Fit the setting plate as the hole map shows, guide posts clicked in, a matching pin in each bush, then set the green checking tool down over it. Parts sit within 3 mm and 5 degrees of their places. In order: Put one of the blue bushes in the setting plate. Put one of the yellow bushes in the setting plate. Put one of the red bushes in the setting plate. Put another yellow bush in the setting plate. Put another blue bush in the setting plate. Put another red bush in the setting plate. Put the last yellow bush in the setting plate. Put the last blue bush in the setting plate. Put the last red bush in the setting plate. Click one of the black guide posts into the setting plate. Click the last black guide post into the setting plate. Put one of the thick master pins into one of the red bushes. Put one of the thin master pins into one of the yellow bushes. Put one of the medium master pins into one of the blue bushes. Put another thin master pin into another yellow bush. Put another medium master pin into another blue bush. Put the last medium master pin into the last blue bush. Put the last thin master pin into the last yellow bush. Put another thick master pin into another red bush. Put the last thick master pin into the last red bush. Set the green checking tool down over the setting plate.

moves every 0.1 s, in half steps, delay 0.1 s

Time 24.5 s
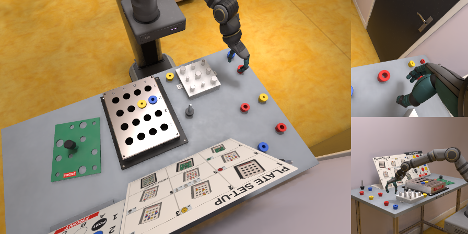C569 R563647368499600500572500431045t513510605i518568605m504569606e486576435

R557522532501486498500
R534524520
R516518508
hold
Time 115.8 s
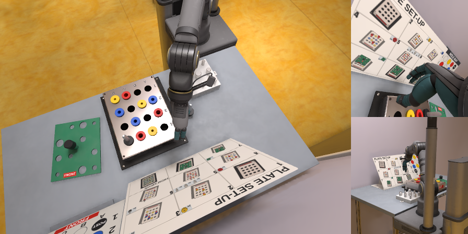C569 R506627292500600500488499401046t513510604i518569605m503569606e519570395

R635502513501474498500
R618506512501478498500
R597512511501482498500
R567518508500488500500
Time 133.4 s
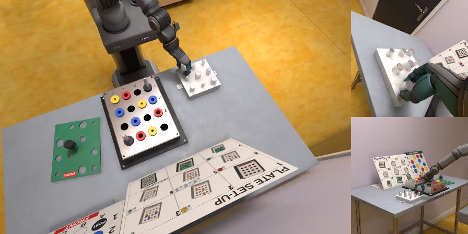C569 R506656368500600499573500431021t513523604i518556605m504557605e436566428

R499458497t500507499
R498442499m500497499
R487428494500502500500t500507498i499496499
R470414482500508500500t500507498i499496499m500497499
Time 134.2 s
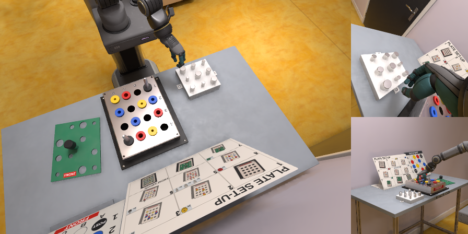C569 R498636363500600499567499426011t513529603i517552604m504554605e430563435

Rt500500501i500499501m500497501
R495496496500502500500t501502500i500499500m500499500
Rt500498501
Rt500499500m500499500
hold
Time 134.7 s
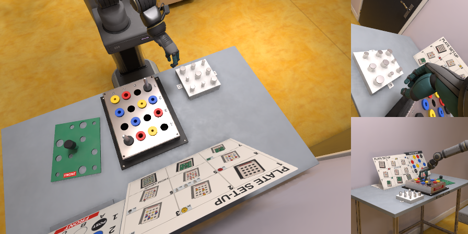C569 R494634361500600500564500424013t513527604i517552605m504553605e428562437

R502502501t500495500i500505500m500503500
R513512506500496500500t500490500i500510500m500510500
R525526515500492500500t500490500i500510500
R540542524500488500500
R549550529500486500500
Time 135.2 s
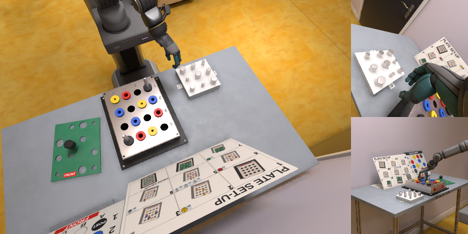C569 R496635362500600500566500424028t513519604i517560605m504560605e429563436

R549552531500486500500
R542544527501488498500
R532536519501490498500
R521524513
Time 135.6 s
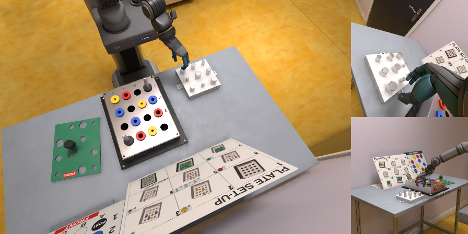C569 R503643366500600500571500429033t512516604i517563605m504562605e432564433

R511516506
R503506503500498500500
R500502500
hold
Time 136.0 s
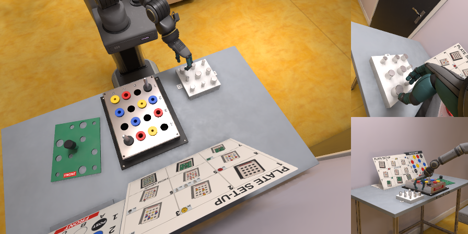C569 R506646368500600500573500431033t512516604i517563605m504562605e433565432

hold
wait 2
R498514499
R498530499
R498544499
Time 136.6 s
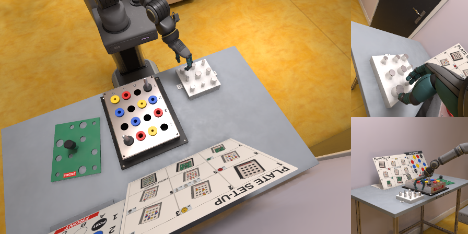C569 R506647368500600500573500432033t512516604i517563605m504562605e433565431

R500548500t500503500i500498500m500497500
R501542498t500509500i500492500m500491500
R501534498t500504500i500495500m500497500
R499522497t500505499m500499499
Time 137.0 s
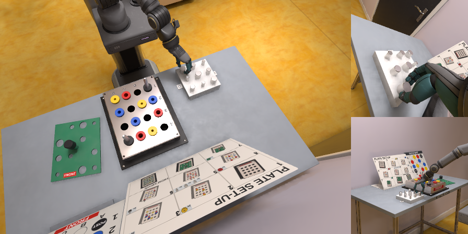C569 R506654368500600500573500432024t513521604i517558605m504557606e435566429

Rt501509498i500496499m500498499
R498504499t501509498
Rt500506499i500498499m500498500
Rt500506499i500497500
Rt500507498i500497499m500498499
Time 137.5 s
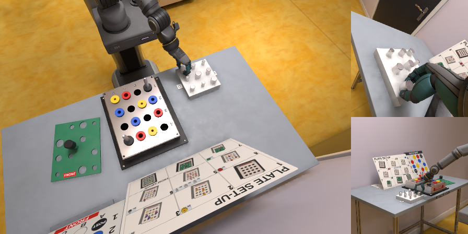C569 R506656368500600500573500432021t513523604i518557605m504557605e436567428

R501492498t500508498i500496499m500497499
R501476498t501509498i500495499
R501458498
R498442499
R488430492500504500500m500496499
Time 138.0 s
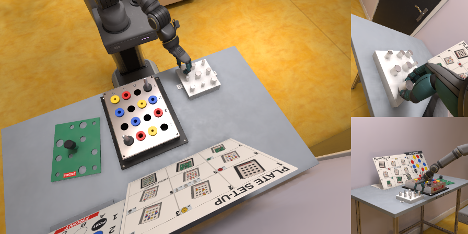C569 R506653368500600500573500432020t513524604i518557605m504557605e435566429

R470414482500508500500
R444406465500516500500
R418406449500522500500
R401414437500528500500
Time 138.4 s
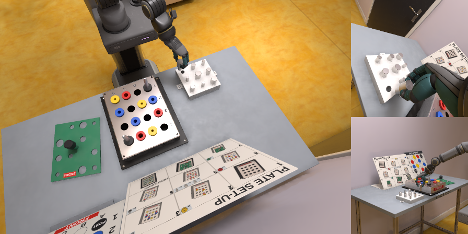C569 R501640365500600500570500428020t513524604i518557605m503556605e431564433

R390418432500530500500
R387424429502532501500
R384428425502532501500
R380442424500534500500
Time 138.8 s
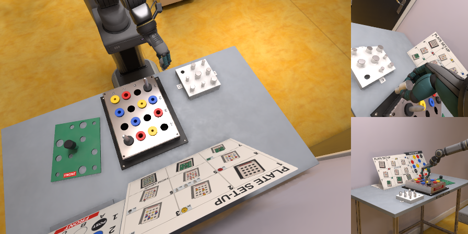C569 R484627354500600500557500418020t513524604i518557605m503556605e426562438

R376460423500536500500
R376488423500536500500
R378520424500536500500
R391542430499532502500
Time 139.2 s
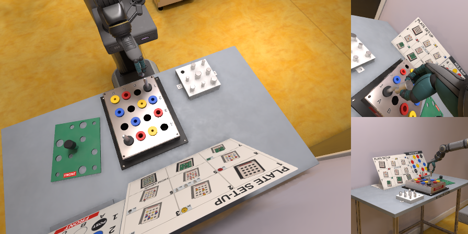C569 R465622343501600500540500408020t513524604i518557605m503556605e424562438

R408554442499526502500
R434552459499518502500
R456546475500512500500
R477534486
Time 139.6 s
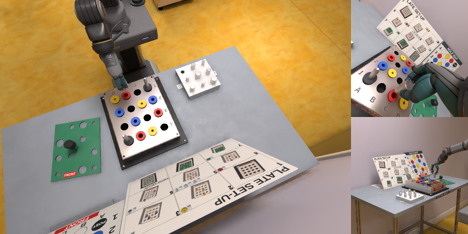C569 R451630334500600500527500404020t513524604i518557605m503556605e424563432

hold
hold
hold
hold
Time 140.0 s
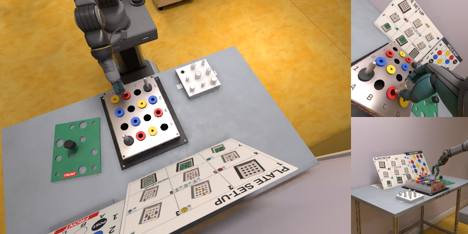C569 R449633333500600500526500403020t513524604i518557605m503556605e424564431

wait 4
Rt499508498i499494498
hold
hold
hold
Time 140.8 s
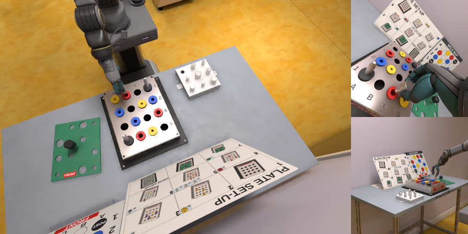C569 R449633333500600500526500403020t512523604i518556605m503556605e424564431

hold
R500500500
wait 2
R501512498
R501522498
R501530498
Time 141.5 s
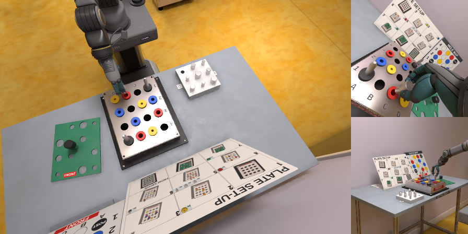C569 R449633333500600500526500403020t512523604i517556605m503556605e424564431

R501528498
R498524499t502509498i500496499
R498520499
hold
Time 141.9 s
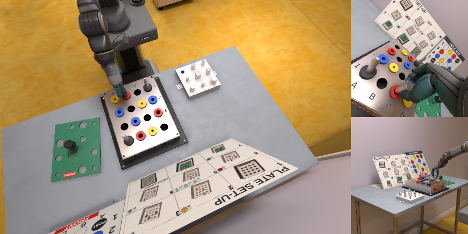C569 R450638333500600500526500403020t512523604i518556605m503556605e424564429

hold
hold
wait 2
R500510500
R500520500
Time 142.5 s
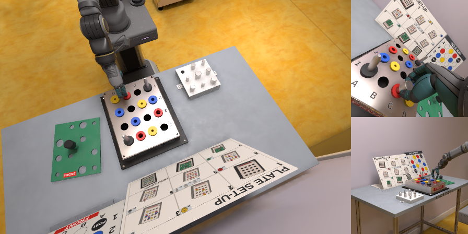C569 R449640333500600500526500403020t513524604i518556605m503556605e424564429

R500528500
R500528500t500506499
R500522500t500502500i500499500m500499500
Rt500499500i500501500m500501500
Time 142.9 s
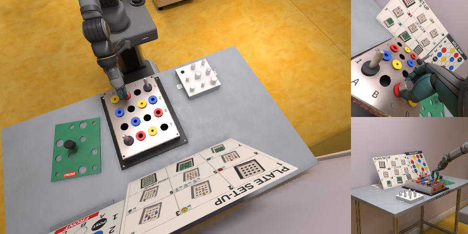C569 R450643333500600500526500403020t513523604i518556605m503556605e424565427

Ri500502500m500502500
R500502500t500499500i500502500m500502500
Rt500498500i500503500m500503500
Rt500497500m500503500
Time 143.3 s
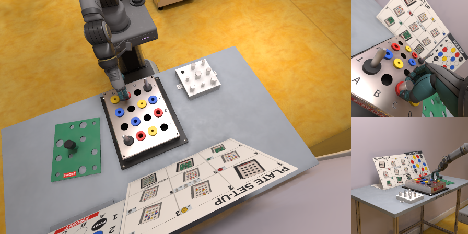C569 R450645333500600500526500403024t513522604i518558605m503558605e425565427

Ri500501500
Rt500497500i500501500m500502500
R500490500
R500474500
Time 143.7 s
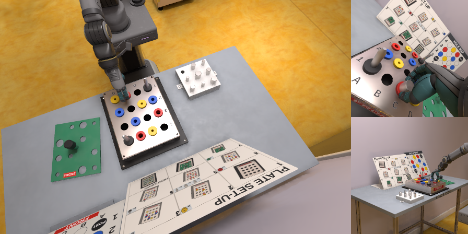C569 R450645333500600500526500403029t513519604i518560605m503561605e425565427

R504450499t500499500i500501500
R510428501500498500500
R535418509500492500500t500504500i500496500m500496500
R569420521500484500500i500498500m500498500
